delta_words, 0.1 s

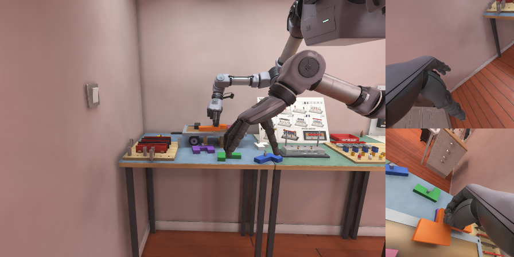R 133 283 1230, -3 100 0, -26 -1 -97, 5, tips 15 37 125, 21 57 125, 5 56 126, -12 43 56, -28 40 51. L 148 193 536, 1 100 -9, 100 -2 -9, 96, tips 15 12 123, 26 -105 124, 5 -106 125, -16 -106 122, -40 -102 103. Base. Camera 415, 0 24 97, 100 0 0

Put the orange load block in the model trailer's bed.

R left 37 up 3 away 32 cw 1 close 5t502522492i499489496m500488494r500500501l500500500 L right 0 tipaway 0 B500500500
